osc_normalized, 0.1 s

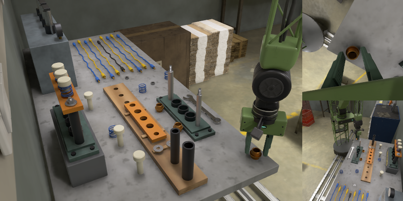R 615 -2 18, 0 0 -100, 100 10 0, 39. Base. Camera 660 679 600, 32 -79 -53, -94 -35 -4

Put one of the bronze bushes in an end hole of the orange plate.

[0.000, 0.000, 0.000, 0.000, 0.000, 0.000, 0.71, 0.000, 0.000, 0.000]
